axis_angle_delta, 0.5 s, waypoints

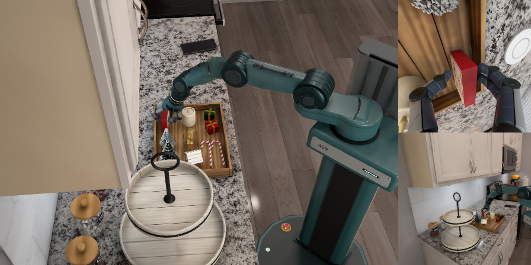R 244 -633 53, 15 -36 -92, 58 -72 38, 38, tips 0 -27 122, 10 26 123, -10 26 123. Camera 1059 257 1280, -51 -45 -74, -65 76 -1

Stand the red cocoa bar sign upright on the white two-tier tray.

position: 0.0 0.0 -0.2; gripper: 1.9; thumb: 0.0 1.1 0.1; index: 0.0 -0.9 0.1; middle: 0.0 -0.9 0.1
